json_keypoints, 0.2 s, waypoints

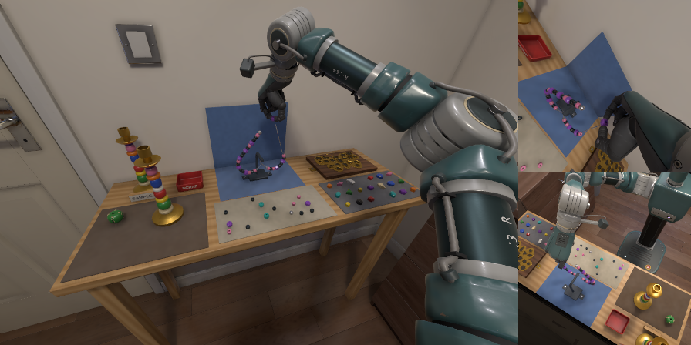R 639 -240 223, -2 -28 -96, 97 24 -9, 5, tips 18 33 106, 19 60 108, 6 45 64, -10 42 57, -21 41 52. Base. Head -18 33. Camera 138 -30 402, 79 -25 -55, -30 -95 0
{"arm": {"points": [641.5, -206.8, 338.4, 627.5, -243.2, 224.3, 651.4, -237.4, 222.2], "thumb": [18.3, 32.8, 106.1], "index": [18.6, 60.1, 108.0], "middle": [6.4, 44.9, 64.3], "ring": [-10.2, 42.4, 57.1], "little": [-21.4, 40.9, 52.0]}, "base": [0.0, 0.0, 0.000], "head": [-0.308, 0.583]}

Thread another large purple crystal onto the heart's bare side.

{"arm": {"points": [640.1, -209.0, 332.7, 628.3, -244.9, 218.4, 647.7, -240.2, 216.7], "thumb": [18.4, 34.9, 104.9], "index": [19.2, 56.3, 106.3], "middle": [6.4, 45.0, 64.3], "ring": [-10.5, 41.9, 57.6], "little": [-21.0, 40.7, 52.4]}, "base": [-0.2, -0.1, 0.000]}
